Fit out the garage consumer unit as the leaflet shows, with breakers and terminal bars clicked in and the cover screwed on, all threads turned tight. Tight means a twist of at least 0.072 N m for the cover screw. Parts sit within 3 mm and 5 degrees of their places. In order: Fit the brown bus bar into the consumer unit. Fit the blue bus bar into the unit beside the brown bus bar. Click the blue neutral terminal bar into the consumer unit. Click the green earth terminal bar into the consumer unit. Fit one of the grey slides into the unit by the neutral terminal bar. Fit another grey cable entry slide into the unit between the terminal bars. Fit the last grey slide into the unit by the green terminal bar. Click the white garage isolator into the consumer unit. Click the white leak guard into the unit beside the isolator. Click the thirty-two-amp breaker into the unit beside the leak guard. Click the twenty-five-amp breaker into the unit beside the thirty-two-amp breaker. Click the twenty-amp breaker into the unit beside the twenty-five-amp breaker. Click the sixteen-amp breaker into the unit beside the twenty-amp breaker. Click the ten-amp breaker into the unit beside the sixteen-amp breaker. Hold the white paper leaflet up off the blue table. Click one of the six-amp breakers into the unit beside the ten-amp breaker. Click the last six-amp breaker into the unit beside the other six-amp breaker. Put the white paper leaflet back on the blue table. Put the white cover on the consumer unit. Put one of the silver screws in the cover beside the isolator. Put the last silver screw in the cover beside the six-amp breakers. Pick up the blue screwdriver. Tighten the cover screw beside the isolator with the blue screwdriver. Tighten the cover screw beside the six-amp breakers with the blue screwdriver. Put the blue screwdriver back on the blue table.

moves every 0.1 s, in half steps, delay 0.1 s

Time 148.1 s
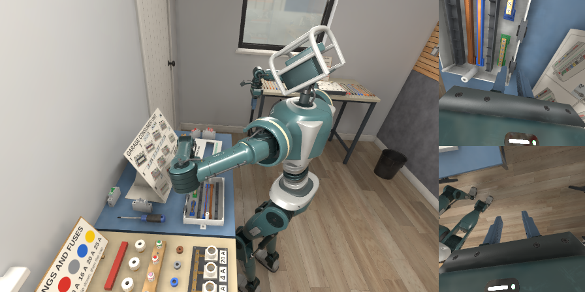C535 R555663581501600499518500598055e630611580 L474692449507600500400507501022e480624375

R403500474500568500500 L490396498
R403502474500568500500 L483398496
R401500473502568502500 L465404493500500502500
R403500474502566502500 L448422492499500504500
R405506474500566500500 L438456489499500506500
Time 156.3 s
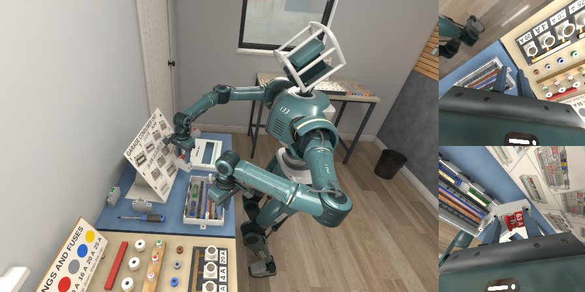C535 R467682460500600500416500554044e506620524 L518666375500600500434500425022e588619349

B501478577
B502479574
B502480570
B501481567
B501482562
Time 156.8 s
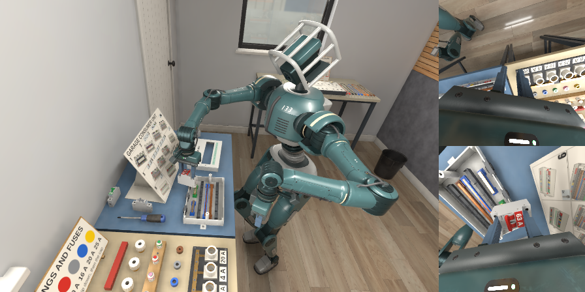C535 R476682434500600501404500528044e495620506 L548666367500600500458500409022e623619362

B501484557
B501486551
B501487546
B500489539
B500491532
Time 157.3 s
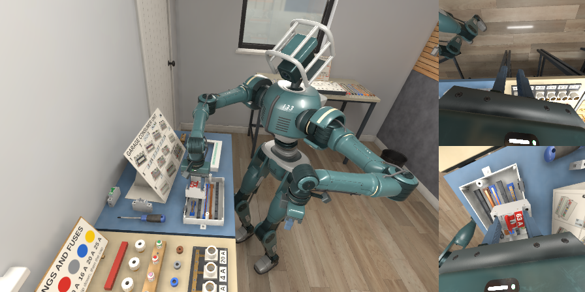C535 R487682418500600501400500508044e491620493 L571666367500600500477500403022e644619375

B500493526
B500495519
B500497511
hold
hold
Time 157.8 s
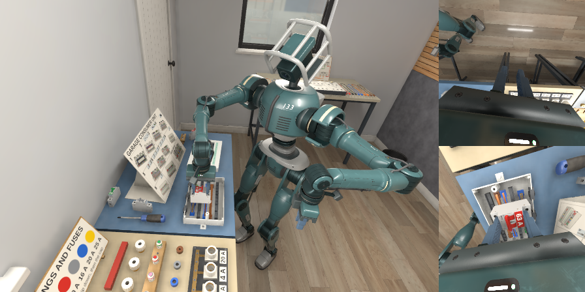C535 R490682414500600500400500503044e490620489 L577666367500600500482500402022e650619380

hold
hold
R517498493
R532502485
R541516479500498500500
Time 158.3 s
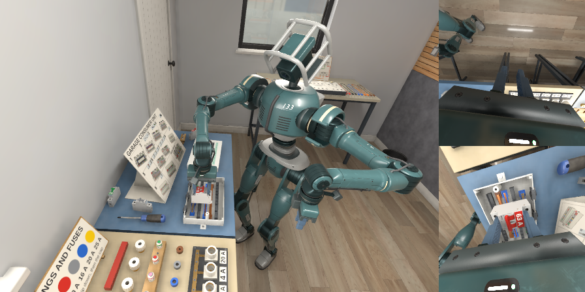C535 R495683412500600500400500503044e492620487 L577666367500600500482500402022e650619380

R536532482
R523534488
R510528497
R502514500
hold
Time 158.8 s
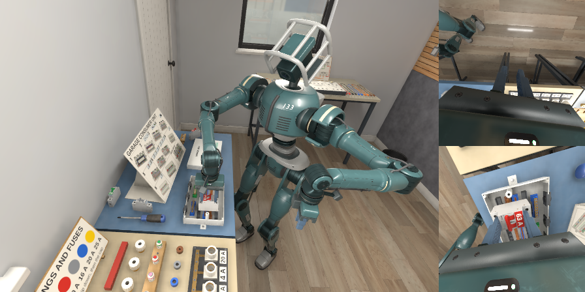C535 R499690410500600500400500503044e495624484 L577666367500600500482500402022e650619380

hold
hold
R499514492
R498528484
R498526488
R499516496500500502500
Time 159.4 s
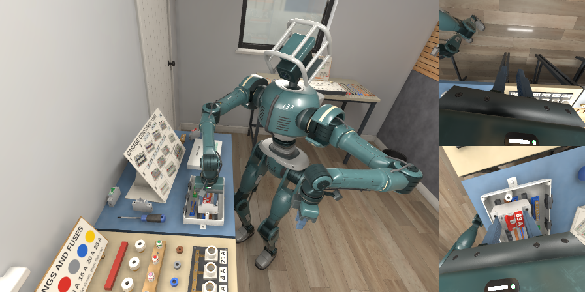C535 R499694408500600501400500503044e498627482 L577666367500600500482500402022e650619380

R500516500
R500516500
R500510500
hold
hold
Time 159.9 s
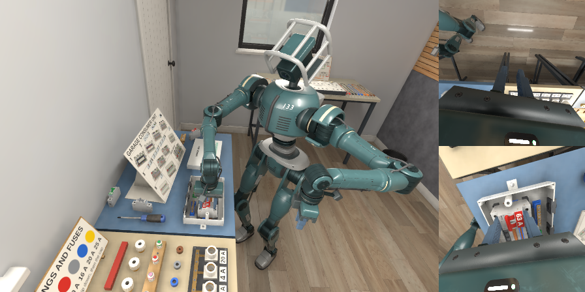C535 R498698408499600501400499503044e499628481 L577666367500600500482500402022e650619380

hold
R500514500
R500528500
R500536500
R500542500
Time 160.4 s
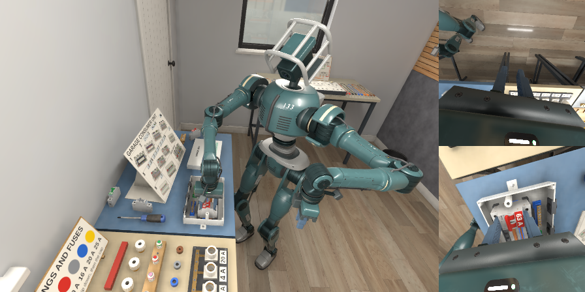C535 R498698408499600500400499503044e500629481 L577666368500600500482500402022e650618380

R500542500
hold
hold
R500522500
R500504500
R500498500
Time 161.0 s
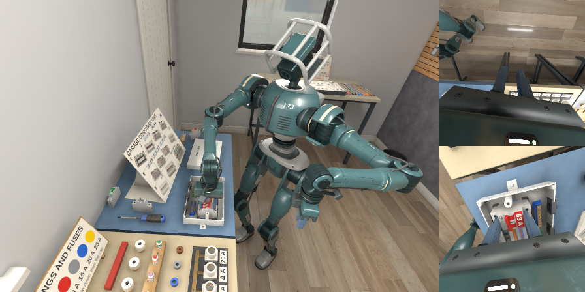C535 R498698408499600500400499503044e499629481 L577666368500600500482500402022e650619380

R500494500
R500492500
hold
hold
R500498500500500500500
hold
